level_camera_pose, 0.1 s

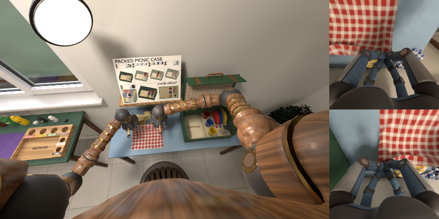R -43 863 410, -2 98 19, -78 -14 61, 0, tips 0 -12 173, 9 -1 172, -1 8 171, -11 0 174. L -264 860 387, -2 98 19, -63 14 -76, 5, tips 0 14 175, 9 3 173, -1 -11 174, -11 -1 174. Base. Camera 1006, 0 84 54, 100 0 0
R489716352498598519422486561000t500500500i500500500m500500500r500500500 L434715347498598519437514424005t500500500i500500500m500500500r500500500 B500500500

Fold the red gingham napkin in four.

R489716354498598520422486561000t500518487i472501478m500473478r531499475 L434715347498598520437515424000t500478484i470497476m501531475r532501474
